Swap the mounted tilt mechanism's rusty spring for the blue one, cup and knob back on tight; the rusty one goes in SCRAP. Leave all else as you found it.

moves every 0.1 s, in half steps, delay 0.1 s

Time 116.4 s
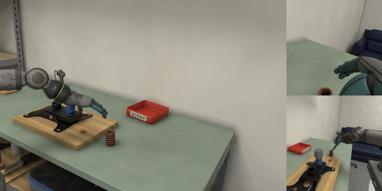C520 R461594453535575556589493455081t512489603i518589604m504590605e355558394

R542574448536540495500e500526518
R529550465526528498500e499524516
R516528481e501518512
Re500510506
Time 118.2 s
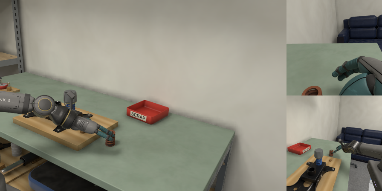C520 R471608451548564561578500438067t512498604i518576605m504580605e359564404

R524530528t500512500i500488500m500488500e531502536
R513516515t500511500i500488500m500488500e518498519
R507508507t500511500i500489500m500488500e511498509
Rt500511500i500495500m500488500e504498504
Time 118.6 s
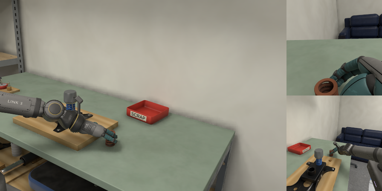C520 R474613455548564561578500438040t512511605i518562605m504566605e363564409

Rt500510500i500501500m500495500
Rt501499500i500498500m500499500
Rt501506498i499491498m500498498
Rt501513497i499485497m500494498
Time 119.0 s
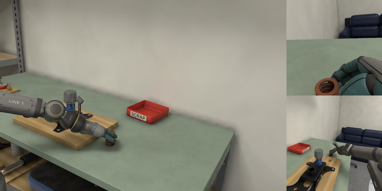C520 R475613455548564561578500438033t513515605i518561606m504561606e363564409

R502498500t501520495i499485496m500493498
R502486500
R502472502t502522495i500485496m500494499
R509452513
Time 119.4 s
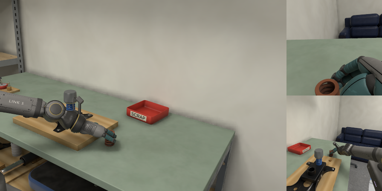C520 R475612455548564561578500438029t512516604i517558605m503558605e363563409

R518436527m500493498
R530422550500498500500
R542416567500494500500
R553426586498486500500
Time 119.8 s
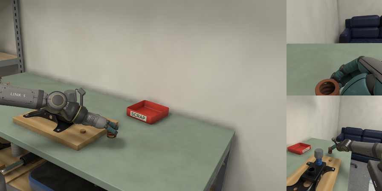C520 R477603460547564561579500438029t512516605i519557606m503558605e366560411

R562444599498480500500
R567468609498472500500
R570484613498468500500
R572492614498464500500
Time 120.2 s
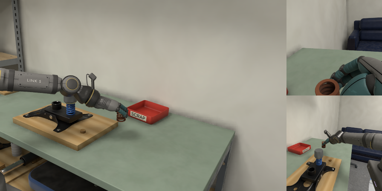C520 R486595475541565564585500447029t512516605i519557606m503558605e380554418

R572496616498464502500
R572498616500464502500
R572498616500464502500
R570496615500464502500
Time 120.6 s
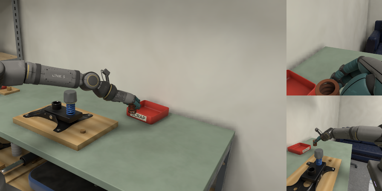C520 R497595494528566569593500463029t512516605i519557606m503558605e399552424

R565496609498466502500
R556498590500472500500
R544498571500478500500
R528500542
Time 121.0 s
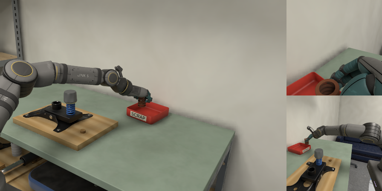C520 R506594510515568572598500480029t512516605i519557606m503558605e418557426

hold
hold
hold
R500500500
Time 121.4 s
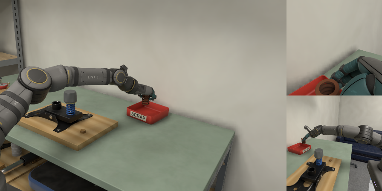C520 R508594514512567573599500484029t512516605i519557606m503558605e422559426

hold
R500506506500498500500
R503518516
R506540524
R506564530
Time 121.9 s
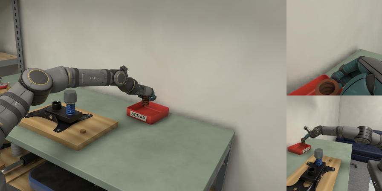C520 R509596516512567573599500485029t512516605i519557606m503558605e423562427

R506576526
R503576518
R503564508
R502548502
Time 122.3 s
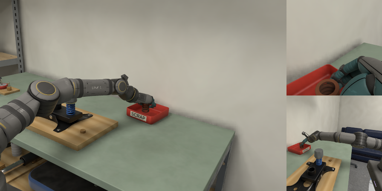C520 R509608519512567573599500485029t512516605i519557606m503558605e427571428

R500532498
hold
R500506498
Rt504521494i498485495m501494498
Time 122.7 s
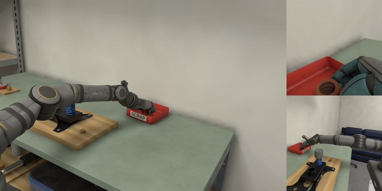C520 R509612519512567573599500485029t512516605i519557606m503558605e427573428

hold
hold
hold
hold
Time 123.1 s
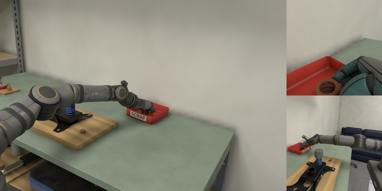C520 R509612519512567573599500485029t514516604i517557606m504558605e427573428

R502500498
Rt501521495
hold
R500500498
hold
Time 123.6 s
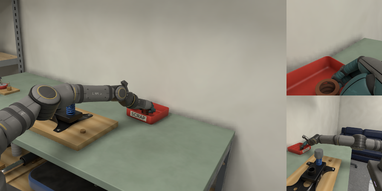C520 R509612519512567573599500485029t514516604i517557605m504557605e427573428

hold
hold
Rt500517497i500489497m500496499
R502498500t500506499i500496499m500499499
Rt500499500i500501500m500501500
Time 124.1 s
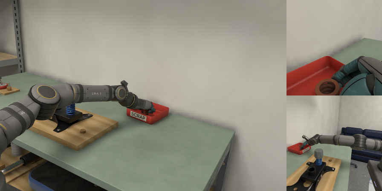C520 R509612519512567573599500485030t513515604i517557605m504558605e426573428

R502496498t501499500i500502500
R501486494t501499500i500502500m500502500
R499474490t501498500i500502500m500503500
R497460484t500495500i500507500m500507500
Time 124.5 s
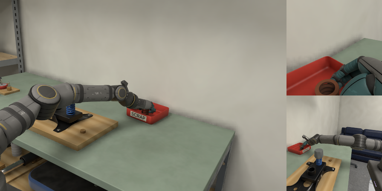C520 R509611519512567573599500485035t514513604i517560606m504560605e426571428

R496450480t500491500i500512500m500512500
R495434468t499489500i500514500m500514500
R495418458t499494500
R491406445
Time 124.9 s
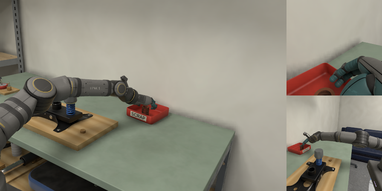C520 R509603516512567573599499485056t513504605i518572606m504572605e422562427

R491406435
R491418437
R492438447
R495462466
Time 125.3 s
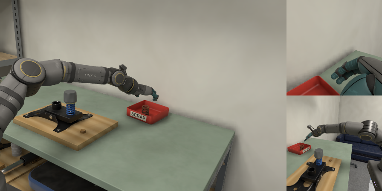C520 R507589506512567573599500485060t513503604i518575606m504575605e417548422

hold
hold
hold
hold
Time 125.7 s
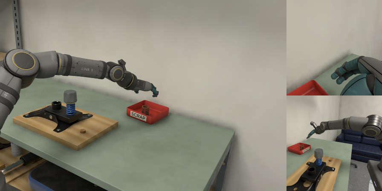C520 R507586503512567573599500485060t513503604i518575606m504575605e416546421

hold
hold
hold
hold
